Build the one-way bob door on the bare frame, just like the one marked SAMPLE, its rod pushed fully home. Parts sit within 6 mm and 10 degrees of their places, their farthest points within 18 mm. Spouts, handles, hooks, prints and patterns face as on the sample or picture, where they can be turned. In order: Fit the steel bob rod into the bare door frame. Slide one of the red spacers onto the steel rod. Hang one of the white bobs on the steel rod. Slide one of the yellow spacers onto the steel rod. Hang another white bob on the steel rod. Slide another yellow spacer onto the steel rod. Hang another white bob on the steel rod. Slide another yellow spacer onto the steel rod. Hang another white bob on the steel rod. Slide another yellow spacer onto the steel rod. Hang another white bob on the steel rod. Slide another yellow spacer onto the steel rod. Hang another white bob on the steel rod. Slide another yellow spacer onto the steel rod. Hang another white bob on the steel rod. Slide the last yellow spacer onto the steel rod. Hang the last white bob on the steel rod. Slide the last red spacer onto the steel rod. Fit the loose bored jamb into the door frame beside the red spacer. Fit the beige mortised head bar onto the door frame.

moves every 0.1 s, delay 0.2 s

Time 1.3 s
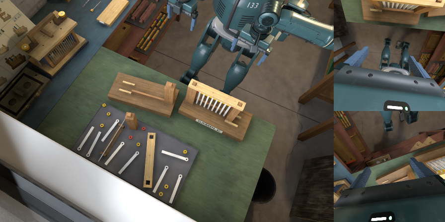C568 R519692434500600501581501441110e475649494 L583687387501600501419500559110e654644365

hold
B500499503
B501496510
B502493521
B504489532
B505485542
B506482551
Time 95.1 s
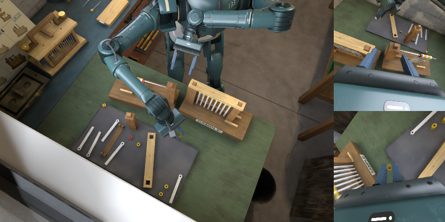C568 R518727317546586477425524439015e446683389 L519705379475567430405499532067e604652403

R471483526500503485500
R466494529499503484500
R462501531499504484500
R460504533500504485500
R460505533500503485500
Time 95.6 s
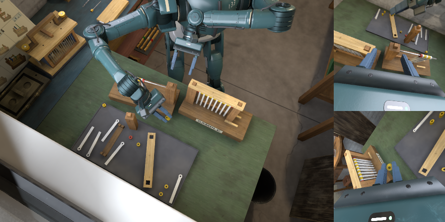C568 R504713330567569471430544444015e429685411 L519705379475567430405499532067e604652403

R460505532499503484500e487503554
R460505532499504484500e492504551
R459505532499504484500e497505548 Le500501500
R459504532499503485500e501506543
R459504532499503485500
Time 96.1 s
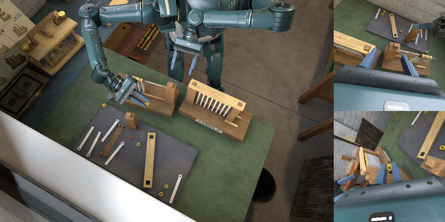C568 R482715348581546464442563448015e420688441 L519705379475567430405499532067e604652403

R459505532499503484500
R459505532499504484500
R460505532500504485500
R463505532500503485500e506513521
R475507532499503485500e507513521
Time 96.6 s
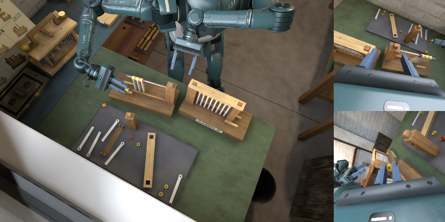C568 R459717365588520457459577451015e422691462 L519705379475567430405499532067e604652403

R490510532499503485500e509512524
R505511529499503486500
R515510525499503488500
R515508517500502492500
R511505510500501495500
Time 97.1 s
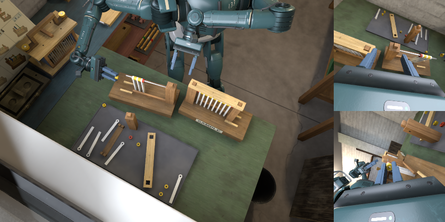C568 R449721382587495451478585452015e426698475 L519705379475567430405499532067e604652403

R506503505
hold
hold
R500500500
hold
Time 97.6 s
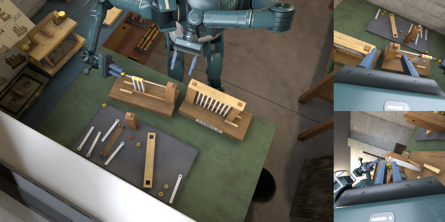C568 R454724388585487449485587452015e429700481 L519705379475567430405499532067e604652403

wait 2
R501498497
R502497494
R505496493
R507497493
R509498495
R512500495
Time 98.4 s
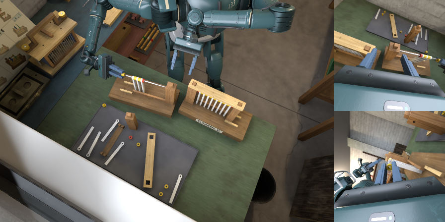C568 R455723386585487449485587452015e428700480 L519705379475567430405499532067e604652403

R516500495
R519499494
R518499494
R513500495
R507500498
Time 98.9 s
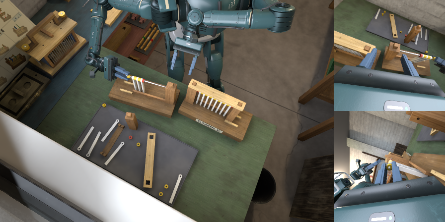C568 R462722383585487449485586452015e428700479 L519705379475567430405499532067e604652403

hold
hold
hold
R500500500500500500513
hold
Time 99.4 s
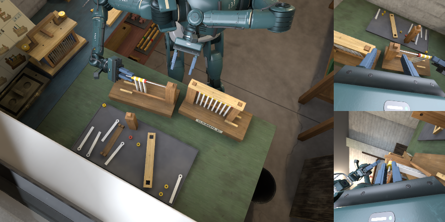C568 R466722382585487449485587452015e428700479 L519705379475567430405499532067e604652403

hold
hold
R499500500
R496501502
R491501505501500500500
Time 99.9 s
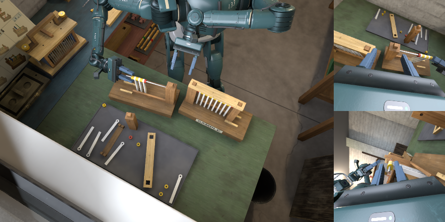C568 R466722382585487449485587452028e428700479 L519705379475567430405499532067e604652403

R484499507503501502500
R478498507505502504500
R478499500508503507500
R481501489511503510500
R488504476512504511500
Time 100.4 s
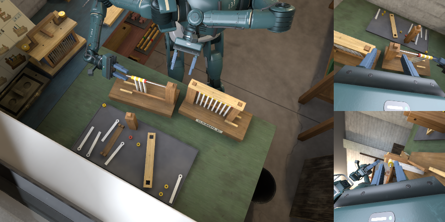C568 R458722384584494447480588458028e428697481 L519705379475567430405499532067e604652403

R493508467513505512500
R497510462514505512500e489486472
R498511460514505512500
R498512460514505513500
R497512460514505513500
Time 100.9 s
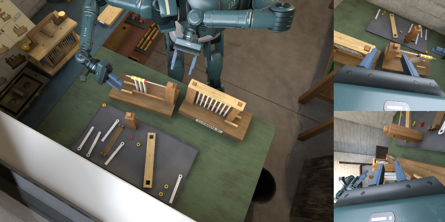C568 R453726369578525443458589481028e424687472 L519704379475567430405499532067e604652403

R497511461513505512500
R497511461513506512500
R497511461514506513500
R497510461514505513500
R496510462514505512500
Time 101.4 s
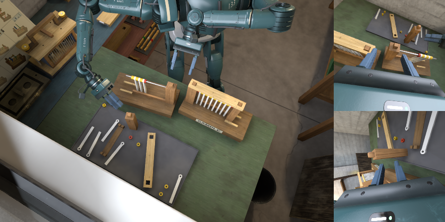C568 R452732347563557447437578508028e420679451 L519705379475567430405499532067e604652403

R496511462514505512500
R496511462514505512500
R495510462513506513500
R495509463513506513500
R495510463514505513500e528517443
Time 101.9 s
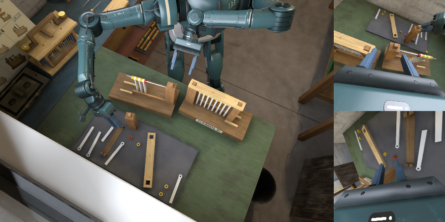C568 R450738326544581461423556531028e423687426 L519705379475567430405499532067e604652403

R496511466514505513500
R498510471513505513500
R501514485514505513500
R504517498514505513500
R505519510512504512500
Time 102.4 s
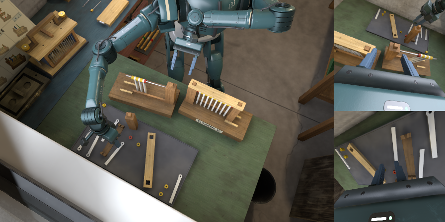C568 R449744309520596481418527550028e438695397 L519705379475567430405499532067e604652403

R506519517510503510500
R505515515507502507500
R504508510504502504500
R502504505502501502500
hold
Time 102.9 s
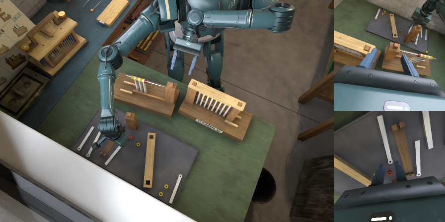C568 R452753315501600498418502558028e445696391 L519705379475567430405499532067e604652403

hold
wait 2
R501504500
R501510500
R500517500
R500520500
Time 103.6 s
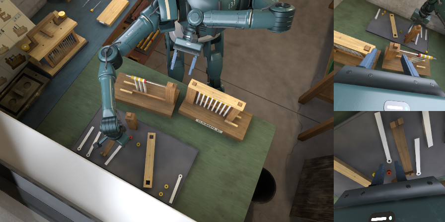C568 R452754315500600500419500558028e445697391 L519705379475567430405499532067e604652403

R501518500
R500512500
R500506500
hold
hold
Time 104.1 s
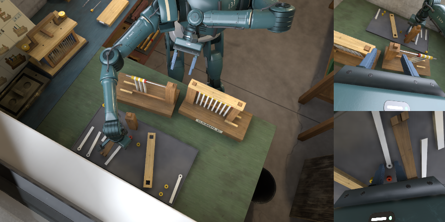C568 R452763315500600500419500558028e445700391 L519705379475567430405499532067e604652403

R500500500501500500472
hold
hold
hold
hold
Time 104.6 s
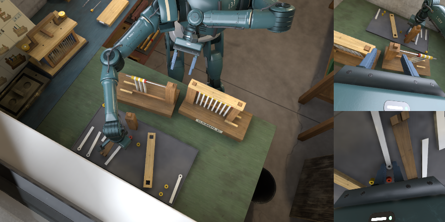C568 R452764316500600501419500558017e446700390 L519705379475567430405499532067e604652403

hold
R500495500
R500489501500501499500
R500481504501503496500
R501475508502505494500
R501471512503508491500
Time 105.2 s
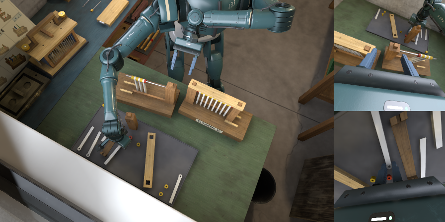C568 R453761316501600501419501559015e445700390 L519705379475567430405499532067e604652403

R502471515504511488500
R502472516505512486500
R502473517505512486500
R500475519505513486500
R499478521505513486500
